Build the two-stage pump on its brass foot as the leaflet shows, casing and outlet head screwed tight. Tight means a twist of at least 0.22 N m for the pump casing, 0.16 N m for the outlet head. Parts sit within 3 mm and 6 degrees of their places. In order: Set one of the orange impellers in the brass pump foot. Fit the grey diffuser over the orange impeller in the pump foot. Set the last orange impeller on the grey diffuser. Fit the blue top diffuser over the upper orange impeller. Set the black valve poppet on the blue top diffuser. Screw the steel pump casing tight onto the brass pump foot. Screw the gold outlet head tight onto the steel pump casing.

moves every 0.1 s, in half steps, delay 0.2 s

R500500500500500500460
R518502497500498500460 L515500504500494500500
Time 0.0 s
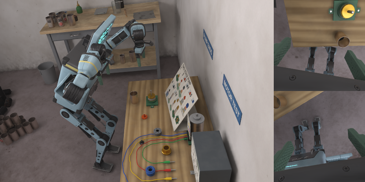C538 R420731581500600500474500403110e388706516 L478747649500600500474500403110e464708723

R545506495500494500460 L540502511500486500500
R573518493500492500460 L567508519500476500500
R588532493500490500463 L582512523500470500500
R588548493500488500500 L586518525500468500500
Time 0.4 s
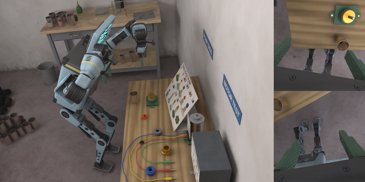C538 R429732580500600500478500402063e393708517 L486748651500600500485500401110e465709723

R579562491500486500500e539528507 L586522525500466500500e507512493
R570576492499488498500 L586530525500466500500
R561584494499488498500 L585534524500466497500
R554590494500488500500 L581542522500466497500
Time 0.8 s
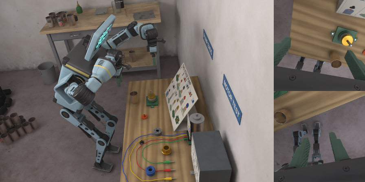C538 R446745578500600500487500401040e402714519 L505753657499600500510500400110e467713722

R548594496500488500500 L578548521499466498500
R544594496500488497500e522542500 L570548520500468500500
R541594496500490497500e517536500 L560546517500474500500
R541594496500490500500 L545536512499480498500
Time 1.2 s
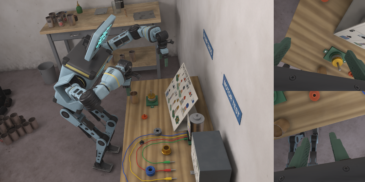C538 R457766577500600500497500400040e408724519 L522763662499600500535500406110e471719717

R541594496500490500500 L527524508500488497500
R541596496499488498500 L515512504502494499500
R540596494499488498500
R538588495500490500500e520538511
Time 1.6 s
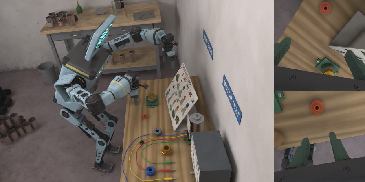C538 R467787576500600500505500400040e413735520 L530768664500600500545500410110e472722714

R534580496500492500500
R526558499500494497500
R519540499500496497500
R509520499500498500500
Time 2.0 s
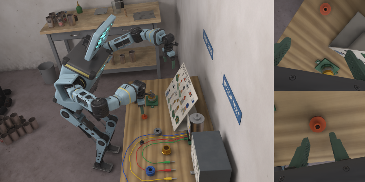C538 R474804575500600500511500401040e417743522 L530768664500600500545500411110e472722714

hold
R500500500
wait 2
R500506500
R501518502500498500500
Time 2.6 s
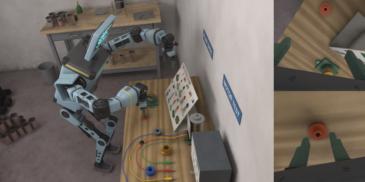C538 R475806575500600500512500401040e418744523 L530768664500600500545500410110e472722714

R502526503
R501530504500498500500
R501526502
R500520500
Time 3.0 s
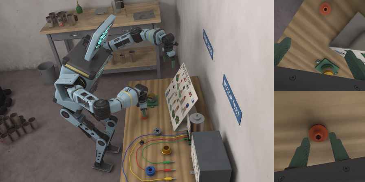C538 R475811576500600500513500401040e419747524 L530768664500600500545500410110e472722714

R500512500
hold
hold
R500500500500500500460
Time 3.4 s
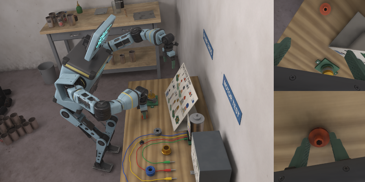C538 R475814576500600500514500401040e419748524 L530768664500600500545500410110e472722714

hold
hold
hold
hold
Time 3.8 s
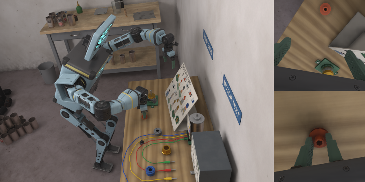C538 R475814576500600500514500401016e419748524 L530768664500600500545500410110e472722714

R500488500
R501470502e500480500
R505450514e508472509
R511434534500504500500e516464520 L500500500
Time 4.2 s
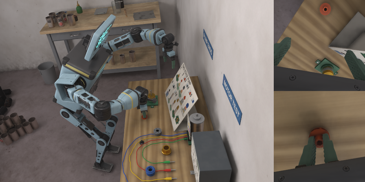C538 R475813576500600500514500401015e419746524 L530768664500600500545500410110e472722714

R518426551500506500500
R525426563500506500500
R525432568500506500500
R526432569500506500500
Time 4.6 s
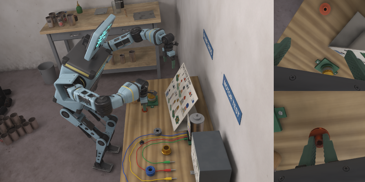C538 R478798584500600500511500401015e424739531 L530768664500600500545500410110e472722714

R527438574500506500500
R529442580500506500500e536466573 Le500502500
R530464582500506500500e535476578
R530492579500506500500e531492576
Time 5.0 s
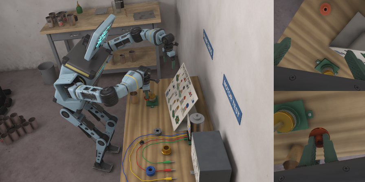C538 R484784600500600500506500400015e433732545 L530768664500600501545500410110e472722714

R526510565502506499500
R516518545
R509516523
hold
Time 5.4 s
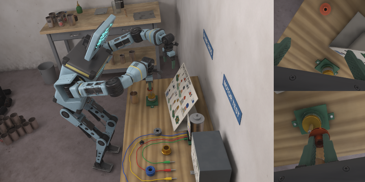C538 R490782616500600500502500400015e438732559 L530768664500600500545500410110e472722714

R501502502
R500500500
hold
R498506501500502500500
R496516505500504500500
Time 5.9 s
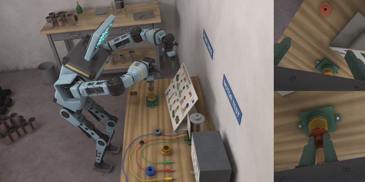C538 R491784618500600500502500400015e439732560 L530768664500600500545500410110e472722714

R496524505
R500528503
R501528502
R500528500
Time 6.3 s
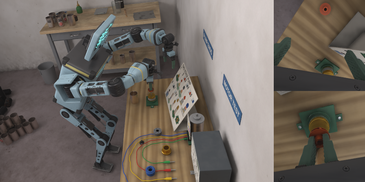C538 R490788619500600501500501400015e439735560 L530768664500600500545500410110e472722714

R500528500
R502524499
hold
hold
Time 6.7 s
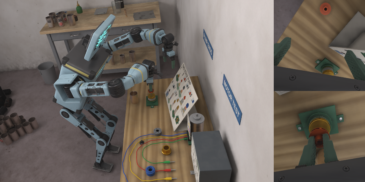C538 R490790619501600501500501400015e439736560 L529768664500600500545500410110e472722714

R502536499
R502550499
R502560499e503520500
R502562499e503522500
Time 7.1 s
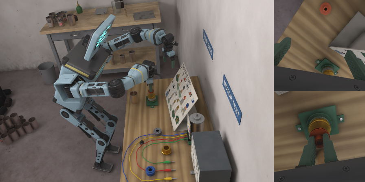C538 R490793619501600501500501400015e439738560 L529768664500600500545500410110e472722714

R502558499498500501500
R502552499
R502536499
hold
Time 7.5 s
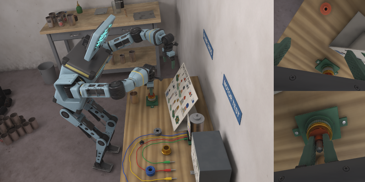C538 R490799619501600500500500400015e440740560 L529768664500600500545500410110e472722714

R502522499
R500512500
R500504500
R502498499
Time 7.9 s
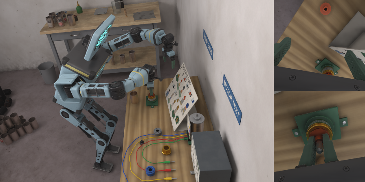C538 R490799619501600500500500400015e440740560 L529768664500600500545500410110e472722714

hold
hold
R502498499498500501540
R500498500498500501540
R500498500501500502540
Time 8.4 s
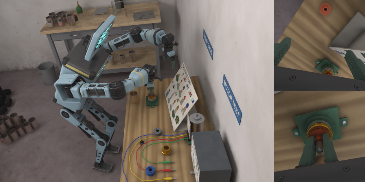C538 R490799619501600500500500400021e440740560 L530768664500600500545500410110e472722714

R500500500501500502540
hold
hold
hold
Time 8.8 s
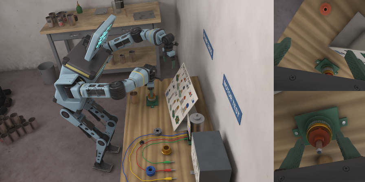C538 R490799619500600500500500400075e440740560 L530768664500600500545500410110e472722714

hold
R500490500
R500472500
R500450497
R500430490
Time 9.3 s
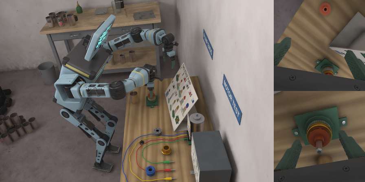C538 R490797619500600500500500400075e440739560 L530768664500600500545500410110e472722714

R503430466e488462479
R505448433e480470458
R506468408e476480444
R506484401
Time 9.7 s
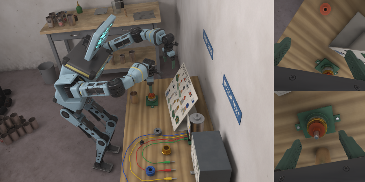C538 R491783614500600500500500400075e437732555 L530768664500600500545500410110e472722714

R506492401
R508496399
R505506399
R507514398
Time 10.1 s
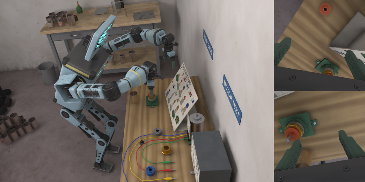C538 R492780592500600500500500400075e431732542 L530768664500600500545500410110e472722714

R508524399e474512455
R507530405e474512462
R506538408e476520466
R506546411e479524470
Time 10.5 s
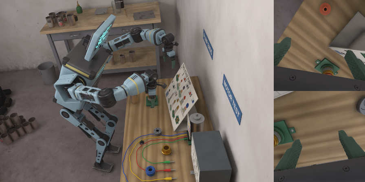C538 R494783570500600500500500400075e425735532 L530768664500600500545500410110e472722714

R507552412e483526475
R507556415e482528478
R505556423
R505552433499498498500
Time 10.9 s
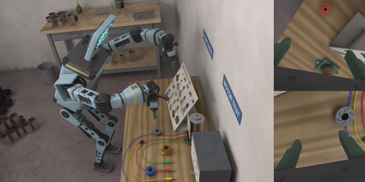C538 R496794550500600500500500400075e421741527 L530769664500600500545500410110e472722714

R503542452
R500528466
R502514482
hold
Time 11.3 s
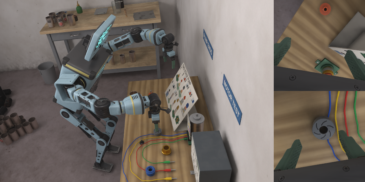C538 R497804537500600500501500400075e420746525 L530768664500600500545500410110e472722714

hold
hold
hold
R501512502
